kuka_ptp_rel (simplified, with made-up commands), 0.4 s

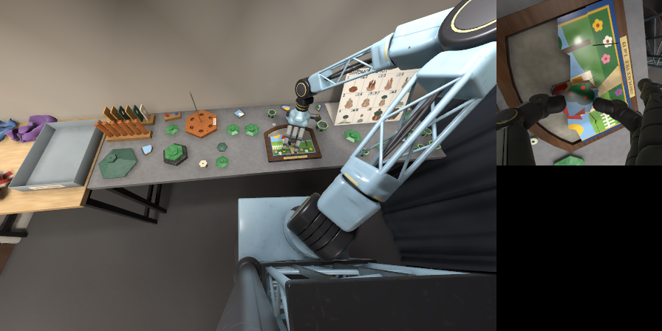R joints 46 43 49 120 -41 50 -130, 559 -66 55, -20 3 -98, -92 34 19, 39, tips 0 -32 158, 30 101 174, 0 31 161, -30 101 173. Torso joints 473. Base. Head -2 63. Camera 3 201 804, 45 -1 -89, -3 -100 0

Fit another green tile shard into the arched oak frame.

PTP_REL {A1 2.90, A2 3.01, A3 0.54, A4 -3.03, A5 -4.68, A6 2.34, A7 -14.34}
GRIP(24.3)
